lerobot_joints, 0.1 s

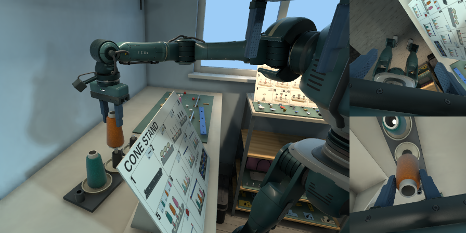R joints 80 54 -76 72 -98 94 -17, 539 -402 1011, 0 -1 -100, 56 -83 1, 44. L joints 127 14 -89 93 -53 97 -98, 352 -9 1257, 0 0 -100, 0 -100 0, 110. Torso joints 455. Base. Camera 635 187 1295, -43 -80 -42, -89 46 3
{"right_j1.pos": 80.5, "right_j2.pos": 53.8, "right_j3.pos": -76.4, "right_j4.pos": 71.6, "right_j5.pos": -97.9, "right_j6.pos": 94.2, "right_j7.pos": -17.0, "right_grip.pos": 40, "left_j1.pos": 127.1, "left_j2.pos": 13.5, "left_j3.pos": -89.0, "left_j4.pos": 92.6, "left_j5.pos": -53.3, "left_j6.pos": 97.3, "left_j7.pos": -98.2, "left_grip.pos": 100, "t1.pos": 455.2, "forward.pos": 0.0, "left.pos": 0.0, "turn_left.pos": 0.0}

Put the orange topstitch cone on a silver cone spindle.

{"right_j1.pos": 80.3, "right_j2.pos": 53.7, "right_j3.pos": -76.4, "right_j4.pos": 71.6, "right_j5.pos": -97.9, "right_j6.pos": 94.0, "right_j7.pos": -17.0, "right_grip.pos": 29, "left_j1.pos": 127.1, "left_j2.pos": 13.5, "left_j3.pos": -89.0, "left_j4.pos": 92.6, "left_j5.pos": -53.3, "left_j6.pos": 97.3, "left_j7.pos": -98.1, "left_grip.pos": 100, "t1.pos": 455.2, "forward.pos": 0.1, "left.pos": 0.2, "turn_left.pos": 0.0}
